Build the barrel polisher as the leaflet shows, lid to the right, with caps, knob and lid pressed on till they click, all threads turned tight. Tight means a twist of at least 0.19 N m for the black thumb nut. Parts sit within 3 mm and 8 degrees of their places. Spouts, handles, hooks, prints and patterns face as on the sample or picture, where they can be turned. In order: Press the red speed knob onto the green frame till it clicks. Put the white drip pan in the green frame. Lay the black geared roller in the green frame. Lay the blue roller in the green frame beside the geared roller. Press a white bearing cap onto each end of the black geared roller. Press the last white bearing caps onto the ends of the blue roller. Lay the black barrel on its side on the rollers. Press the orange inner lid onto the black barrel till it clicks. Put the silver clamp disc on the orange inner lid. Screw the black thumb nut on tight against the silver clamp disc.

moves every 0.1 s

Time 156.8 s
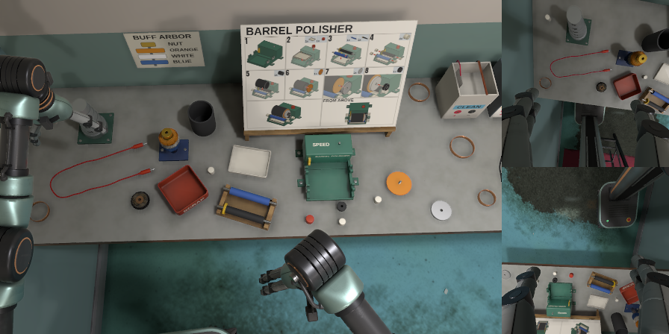C568 R519733281500600500401500488126t500425646i512574647m488574647e562703221 L392733364500600500599500512126t500575645i512426647m488426647e383701289

R499499499 L499499498
R499498499 L499498498e500501500
R499494498e500495501 L499495498e500493499
R499489498e500490500 L499489497e500489500
R499484498e500484500 L499484497e500486501
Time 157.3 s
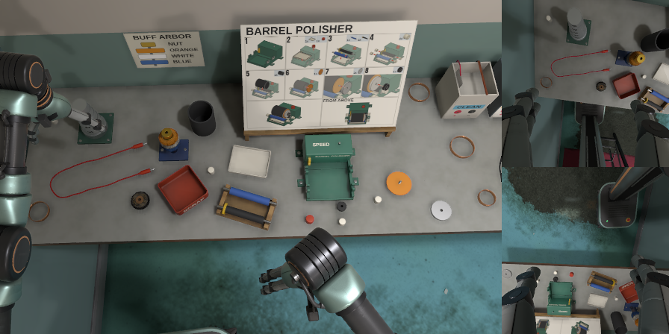C568 R519730281500600500401500488126t500425646i512574647m488574647e562700220 L392730364500600500599500512126t500575645i512426647m488426647e383699289

R499480498e499479500 L498480498e500484502
R499476499e496473497 L498476498e499484503
R499473499e494469495 L499474498e500481501
R499473499e495471496 L499474498e500479500
R499476499e499475500 L499476498e500479500
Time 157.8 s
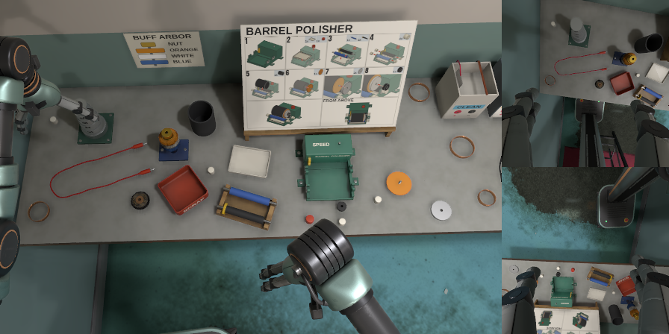C568 R519717281500600500401500488126t500425646i512574647m488574647e560686219 L392717364500600501599500512126t500575645i512426647m488426647e383688290

R499477498e500477500 L499477498e500479501
R499477498e500478500 L499478499e500480501
R499477499e500478501 L499477499e500480501
R499477499e499476500 L499476498e500479500
R499476498e498476500 L499476498e500478500
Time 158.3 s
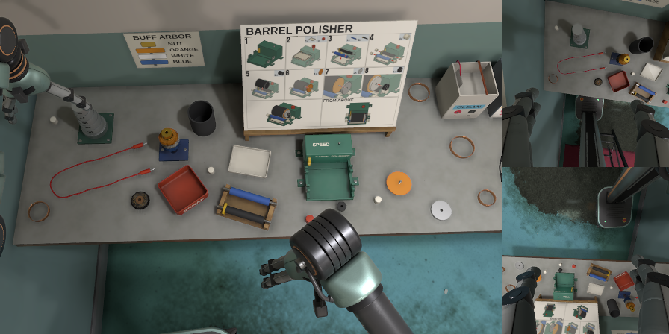C568 R519706282500600500401500488126t500425646i512574647m488574647e560674219 L392706364500600501599500512126t500575645i512426647m488426647e383676290

R499476498e500477500 L499477498e500479501
R499477498e501478501 L499478498e500480501
R499477499e499477500 L499476498e500479500
R499477499e500478501 L499477498e500479501
R499477498e500478501 L498477498e500480501
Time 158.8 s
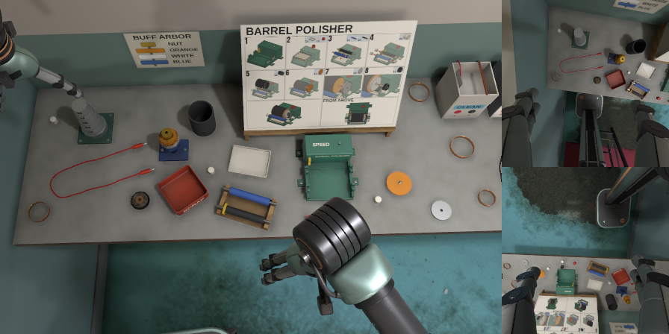C568 R519692281500600500401500488126t500425646i512574647m488574647e560661219 L392692364500600500599500512126t500575645i512426647m488426647e383663290

R499477498e499477500 L498477498e500480501
R499477499e499476500 L499477498e500479500
R499476499e499477500 L499476498e500479501
R499477498e501479501 L499478498e500480501
R499481498e504484504 L499481498e500482502
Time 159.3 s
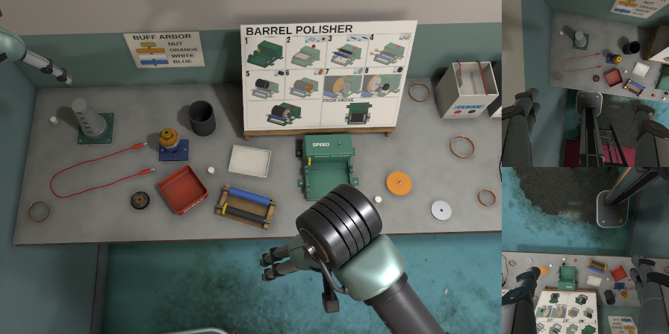C568 R519681281500600500401500488126t500425646i512574647m488574647e560649219 L392681364500600500599500512126t500575645i512426647m488426647e383651290

R499485498e506490507 L499485498e500480500
R499490499e504493505 L499490498e500485499
R499495499
hold
R499498498
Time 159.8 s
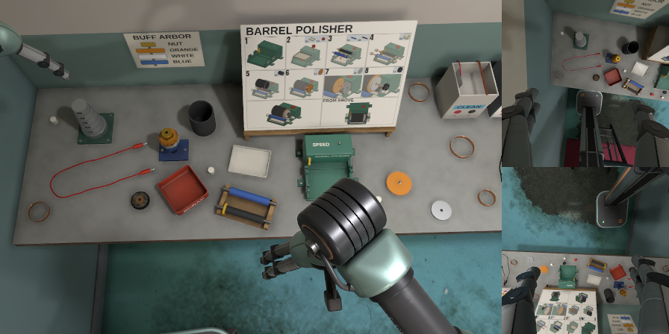C568 R519677282500600500401500488126t500425646i512574647m488574647e562646221 L392677364500600500599500512126t500575645i512426647m488426647e383645290

L498498497
hold
Rt500502500i500498500m500498500 Lt500497500i500503500m500503500
Rt500511500i500489500m500489500 Lt500489500i500511500m500511500
Rt500512500i500488500m500488500 Lt500488500i500512500m500512500
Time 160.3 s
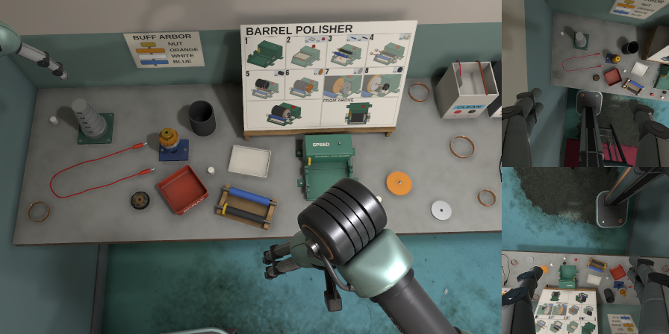C568 R519676282500600500401500488118t500432646i512567647m488567647e562646221 L392676364500600500599500512118t500568646i512433647m488433647e383645290

Rt500511499i500489499m500489499 Lt500489500i500511500m500511500
Rt500508499i500490499m500490499 Lt500492500i500511500m500511500
Rt500506500i500489500m500489500 Lt500494500i500511500m500511500
Rt500506500i500488500m500488500 Lt500495500i500511500m500511500
Rt500506500i500487500m500487500 Lt500494500i500511500m500511500
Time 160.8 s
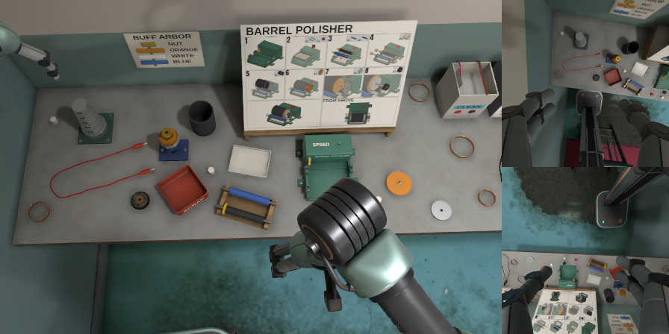C568 R519676281500600500401500488089t500444646i512550647m488550647e562646221 L392676364500600500599500512090t500557646i512450647m488450647e383645290

Rt500507500i500488500m500488500 Lt500493500i500511500m500511500
Rt500508500i500488500m500488500 Lt500492500i500511500m500511500
Rt500508500i500488500m500488500 Lt500492500i500511500m500511500
Rt500509500i500488500m500488500 Lt500491500i500512500m500512500
Rt500509500i500490500m500490500 Lt500491500i500512500m500512500
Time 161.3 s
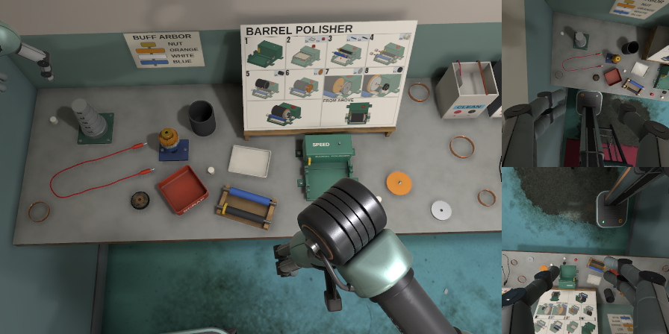C568 R519676281500600500401500488060t500455646i512532647m488532647e562646221 L392676364500600500599500512062t500545646i512466647m488466647e383645290

Rt500509500i500495500m500495500 Lt500491500i500512500m500512500
Rt500511500i500496500m500496500 Lt500490500i500506500m500506500
Rt500512500 Lt500488500i500505500m500505500
Rt500505499i500494499m500494499 Lt500488500
Rt500502500i500499500m500499500 Lt500495499i500506499m500506499
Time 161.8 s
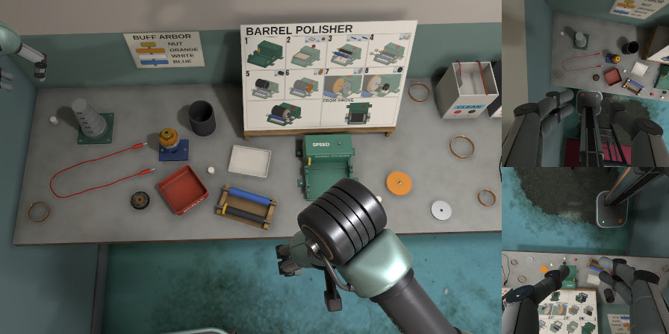C568 R519676281500600500401500488040t500469645i512526646m488526646e562646221 L392676364500600500599500512036t500529646i512475647m488475647e383645290

Rt500505499i500497499m500497499 Lt500497500i500501500m500501500
Rt500514497i500492498m500492498 Lt500496500
Rt500501500i500501500m500501500
Rt500498501i500504501m500504501 Li500499500m500499500
hold
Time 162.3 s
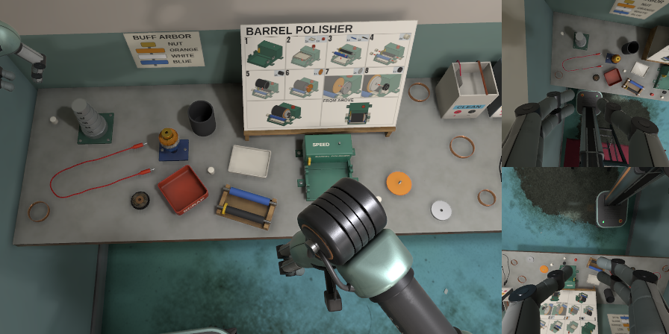C568 R519676281500600500401500488036t500472645i512525646m488525646e562646221 L392676364500600500599500512031t500525646i512476647m488476647e383645290

hold
Ri500501500m500501500
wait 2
L498499497
R498498497 L497499496
hold
L498498496
